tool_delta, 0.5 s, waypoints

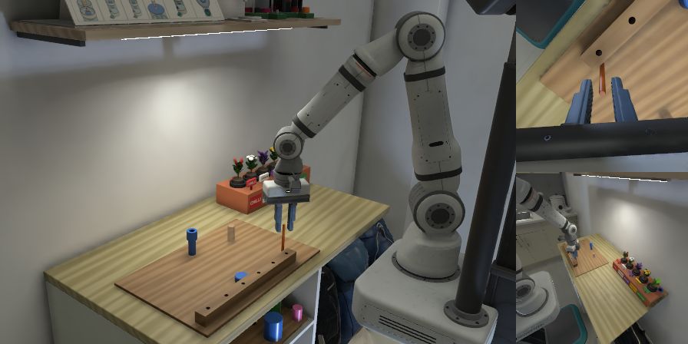R 87 563 1123, 0 100 0, -97 0 -24, 21. Base. Camera 665, 1 35 94, 100 -3 0

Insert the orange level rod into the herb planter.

R500500501500500500479
